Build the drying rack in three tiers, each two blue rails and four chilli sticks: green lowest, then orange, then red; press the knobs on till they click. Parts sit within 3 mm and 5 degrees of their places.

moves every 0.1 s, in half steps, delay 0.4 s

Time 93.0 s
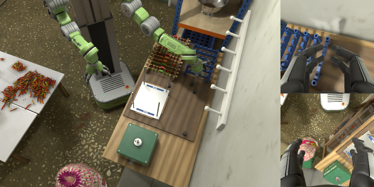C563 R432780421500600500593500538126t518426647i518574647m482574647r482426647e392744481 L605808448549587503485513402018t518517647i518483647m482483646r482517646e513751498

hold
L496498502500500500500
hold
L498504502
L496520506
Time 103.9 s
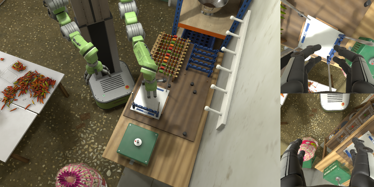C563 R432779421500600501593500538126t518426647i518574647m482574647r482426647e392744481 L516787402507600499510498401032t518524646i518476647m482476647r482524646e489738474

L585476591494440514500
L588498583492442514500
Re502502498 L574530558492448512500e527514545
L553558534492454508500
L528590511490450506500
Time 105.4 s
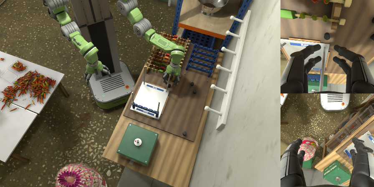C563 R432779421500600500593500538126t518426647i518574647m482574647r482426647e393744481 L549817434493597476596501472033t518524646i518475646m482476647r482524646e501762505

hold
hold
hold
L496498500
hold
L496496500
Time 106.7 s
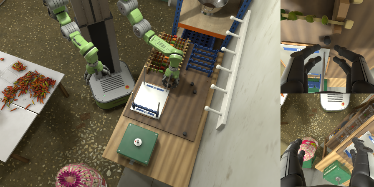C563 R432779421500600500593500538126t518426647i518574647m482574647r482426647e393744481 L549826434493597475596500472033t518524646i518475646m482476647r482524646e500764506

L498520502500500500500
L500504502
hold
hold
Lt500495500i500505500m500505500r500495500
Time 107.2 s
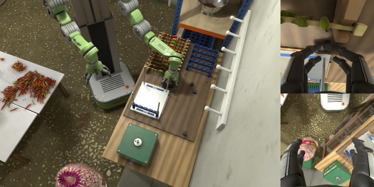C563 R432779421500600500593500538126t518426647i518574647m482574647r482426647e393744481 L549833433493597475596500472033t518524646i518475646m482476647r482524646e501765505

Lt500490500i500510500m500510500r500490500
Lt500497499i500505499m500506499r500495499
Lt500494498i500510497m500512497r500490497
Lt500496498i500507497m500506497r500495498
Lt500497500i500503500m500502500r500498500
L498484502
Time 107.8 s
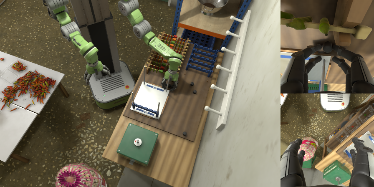C563 R432779421500600500593500538126t518426647i518574647m482574647r482426647e393744481 L549835434493597475596500472024t518519646i518479647m482478647r482520646e501765505

L498458502
L500430504500496500500t500496499i500505499m500501500r500499500
L504406512500490500500
L515406522500476500500t500496499i500507498m500503499r500498500
L529426533500454500500t500495498i500508497m500503499r500497499
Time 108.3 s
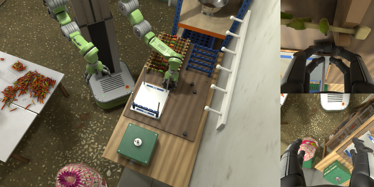C563 R432779421500600500593500538126t518426647i518574647m482574647r482426647e393744481 L549835434493597475596500472020t518518646i518482646m482487645r482514645e501765505

L545452531500442502500i500509497m500504499r500497499
L563476520500438502500t500494498i500510497m500504499r500497499
L574496508502436500500t500493498m500504499r500497499
L574514504502436500500
L566532502500438498500m500501499
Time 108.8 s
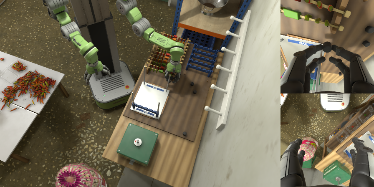C563 R432779421500600500593500538126t518426647i518574647m482574647r482426647e393744481 L553813438499596474600499492019t518517646i518482647m482488645r482512645e500763509

L550550501500438498500
L534562503500438498500
L518568501500440498500
L506564500500452498500
L500552500498470498500
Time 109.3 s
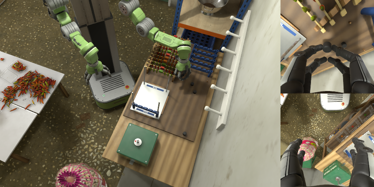C563 R432779421500600500593500538126t518426647i518574647m482574647r482426647e393744481 L572814440512597478587500549019t518517646i518482647m482493644r482509644e506761505

L496538502498486498500
L496526502
L496516502500498500500t500496499i500507498m500497502r500502501
L498506502t500497499i500505498m500495502r500504501
hold
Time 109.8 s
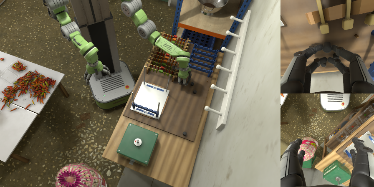C563 R432779421500600500593500538126t518426647i518574647m482574647r482426647e393744481 L578831441521597486555500584019t518517646i518482647m482493643r482509644e508762502

Lr500503501
hold
Lt500498499i500503499
L498496500t500500501i500500501m500501500r500499500
Lt500501500i500499500m500499500r500500499
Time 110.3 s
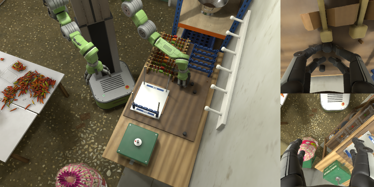C563 R432779421500600500593500538126t518426647i518574647m482574647r482426647e393744481 L578835441522597486553500585019t518517647i518482646m482489645r482512644e508762502

L498494502t500502500i500498500r500501500
L498486502t500502499i500498499m500497500r500503500
L498474502t500503500i500497500m500497500r500504500
L496468502t500502500i500498500m500494501r500505501
L496470502i500499500m500494501r500505501
L498476500m500495501r500505501
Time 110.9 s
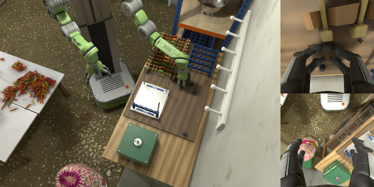C563 R432779421500600500593500538126t518426647i518574647m482574647r482426647e393744481 L578835441522597486553500585022t518519647i518481647m482488645r482512644e508762502

L498488500m500497501r500504501
Lm500498501
hold
Lm500499500
L500492502500510500500t500495500i500505500m500504500r500496500
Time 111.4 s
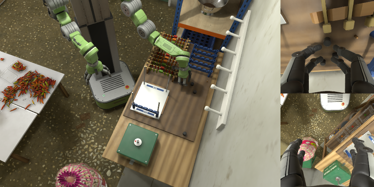C563 R432779421500600500593500538126t518426647i518574647m482574647r482426647e393744481 L578828441522597486553500585027t518522647i518478647m482482646r482518645e508762502

L500480504502526502500
L502470506506546506500t500498499i500502499m500503499r500498499
L506460510508566508500t500495498i500508498m500509497r500492498
L514456516510578508500t500499500i500501500m500501500r500499500
L519460525512582506500t500500501i500500501m500499501r500500501
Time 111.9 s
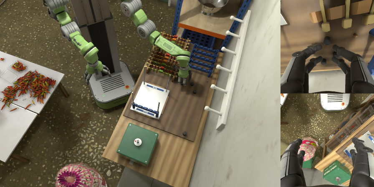C563 R432779421500600500593500538126t518426647i518574647m482574647r482426647e393744481 L578827441521597485557500582023t518519647i518480647m482481647r482520646e508762502

L521466531514584504500
L523472535514586502500
L523478539514586500500
L521482541514584498500
L521484543514584496500
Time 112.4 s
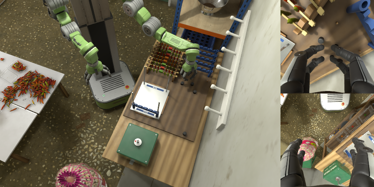C563 R432779421500600500593500538126t518426647i518574647m482574647r482426647e393744481 L581817445505599486596500529017t518516646i518484646m482484646r482516646e516755501

L521486543512584494500
L521490543510584492500
L523490541510584490500
L529490535508584488500
L535492527506584488500
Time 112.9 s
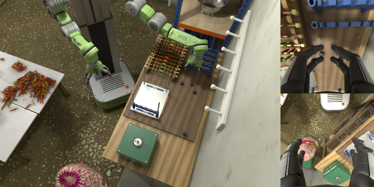C563 R432779421500600500593500538126t518426647i518574647m482574647r482426647e392744481 L588812456499600498587500451017t518517647i518483647m482484646r482516646e524746500

L541490519504584486500
L544490513502584486500
L540492507500578486500
L538494503498570488500
L528500501498552490500
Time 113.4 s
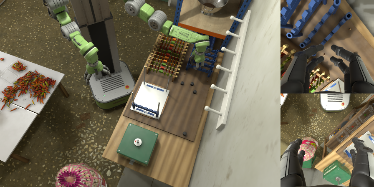C563 R432779421500600500593500538126t518426647i518574647m482574647r482426647e393744481 L597810465510599502526500403017t518517647i518483647m482484646r482516646e525745503

L514510500498528494500
L502512502498510498500
L500504502
L498498500500500498500
L496498500
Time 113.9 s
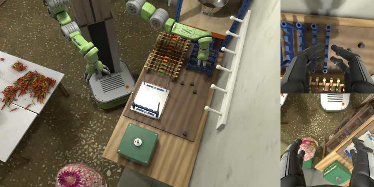C563 R432779421500600500593500538126t518426647i518574647m482574647r482426647e393744481 L608810466519598493465500406017t518517647i518483647m482484646r482516646e527744506

hold
hold
hold
L496498502
hold
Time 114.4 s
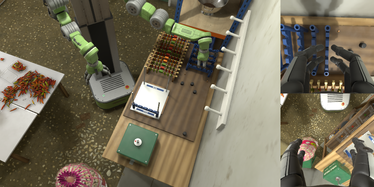C563 R432779421500600500593500538126t518426647i518574647m482574647r482426647e393744481 L608811465520598492463500407017t518517647i518483647m482484646r482516646e527744506

L496496502
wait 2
L498514502
L498532502
L498544502500502500500
L498548502
L498544502
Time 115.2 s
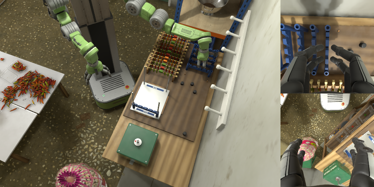C563 R432779421500600500593500538126t518426647i518574647m482574647r482426647e393744481 L608811466520598492463500407017t518517647i518483647m482484646r482516646e527745507

L498532502
L496514502
L496502502
hold
hold
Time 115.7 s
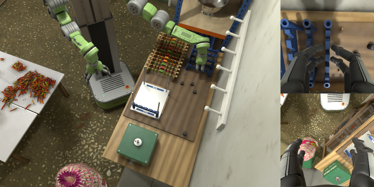C563 R432779421500600500593500538126t518426647i518574647m482574647r482426647e393744481 L608824466519598493462500407017t518517647i518483647m482484646r482516646e529746506

Lt500497500i500503500m500503500r500498500
Lt500495500i500505500m500505500r500496500
Lt500495500i500505500r500496500
Lt500495500i500505500m500505500r500496500
Lt500499500i500501500m500501500r500495500
Lt500495498i500507497m500506497r500494498
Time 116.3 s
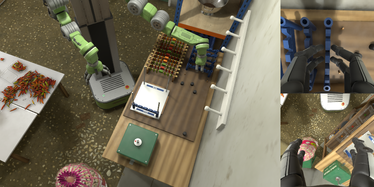C563 R432779421500600500593500538126t518426647i518574647m482574647r482426647e393744481 L608825466519598492462500407016t518516647i518484647m482484647r482516646e529747506

Lt500488494i500517492m500516492r500485493
Lt500482491i500525487m500525487r500477488
L498492500t500482491i500526486m500526487r500476487
L496472500m500525487
L494448500i500525487
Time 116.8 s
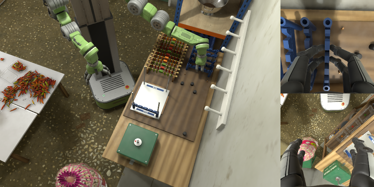C563 R432779421500600500593500538126t518426647i518574647m482574647r482426647e393744481 L608825466519598492462500407008t518512647i518488647m482488646r482512647e529747506

L484422496
L470404491
L447402480
L427412472
L413424465
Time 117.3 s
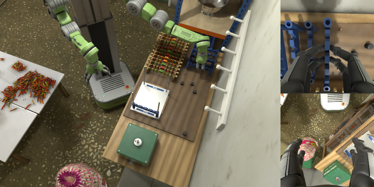C563 R432779421500600500593500538126t518426647i518574647m482574647r482426647e392744481 L607818466520598492462500407006t518511646i518489646m482489646r482511646e528746506

L407434463
L403442463
L399446465
L397448465
L397446467
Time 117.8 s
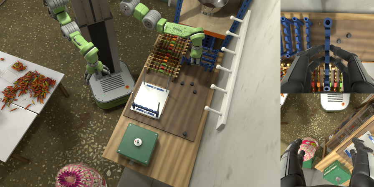C563 R432779421500600500593500538126t518426647i518574647m482574647r482426647e393744481 L593796460520598492462500407006t518511646i518489646m482489646r482511646e516747507

L397446467
L397448465
L399450465
L399450465
L401452465
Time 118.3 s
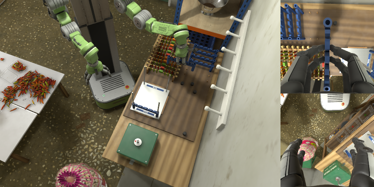C563 R432779421500600500593500538126t518426647i518574647m482574647r482426647e393744481 L563780449520598492462500407006t518511646i518489646m482489646r482511646e502746507

L407456465
L427468472
L451480481
L474492491
hold
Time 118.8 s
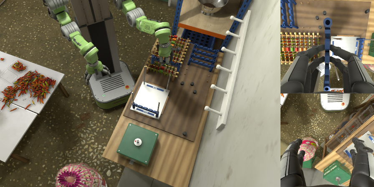C563 R432779421500600500593500538126t518426647i518574647m482574647r482426647e393744481 L537767440520598492462500407006t518511646i518489646m482489646r482511646e491740505

hold
hold
hold
hold
L494502490
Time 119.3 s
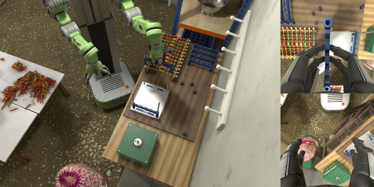C563 R432779421500600500593500538126t518426647i518574647m482574647r482426647e393744481 L528763436520598492462500407006t518511646i518489646m482489646r482511646e487736504

L493508480
L493512482502502500500
L496512490
L498512496
L498512502498500500500
hold
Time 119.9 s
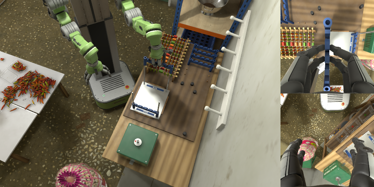C563 R432779421500600500593500538126t518426647i518574647m482574647r482426647e393744481 L527764434519598492462500407006t518511646i518489646m482489646r482511646e487737502

hold
hold
hold
hold
hold
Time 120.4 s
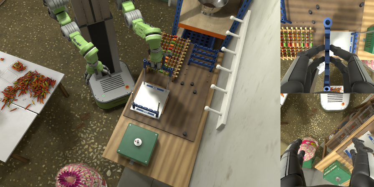C563 R432779421500600500593500538126t518426647i518574647m482574647r482426647e393744481 L527767432519598493462501408006t518511646i518489646m482489646r482511646e487739501

L500500502
hold
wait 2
L498524502
L498556502m500524488r500476487
L500582502
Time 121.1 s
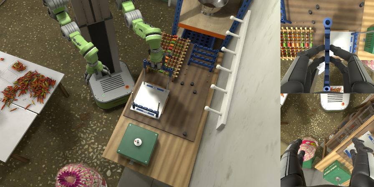C563 R432779421500600500593500538126t518426647i518574647m482574647r482426647e393744481 L527768432519598493462501408006t518511646i518489646m482489646r482511646e487739501

L500598502
L500606502
L500608502
L500608502
L500604502
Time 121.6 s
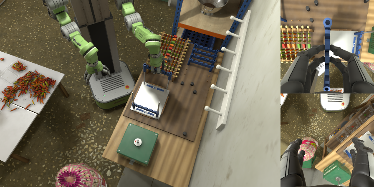C563 R432779421500600500593500538126t518426647i518574647m482574647r482426647e393744481 L527779432519598493462501408006t518511646i518489646m482489646r482511646e487746502

L500590502
L500572504
L500548502
L500528502
L498520502
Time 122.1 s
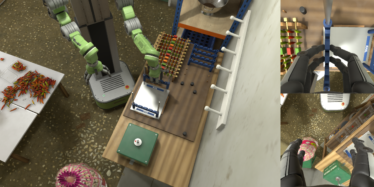C563 R432779421500600500593500538126t518426647i518574647m482574647r482426647e393744481 L527811432519598493462501408006t518511646i518489646m482489646r482511646e485760506

L500518502
L500510502
hold
hold
Lt500487494i500519491m500518492r500481491
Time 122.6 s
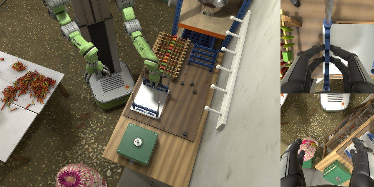C563 R432779421500600500593500538126t518426647i518574647m482574647r482426647e393744481 L527822432519598493462501408006t518511646i518489646m482489646r482511646e485764508

L500496502t500495498i500507497m500506497r500493497
Lt500501500i500499500m500499500r500501500
L500492500t500501500i500499500m500499500r500501500
L500470500t500502500i500499500m500499500r500501500
L498448502500498500500t500502500i500498500m500498500r500502500
L498448504502480502500
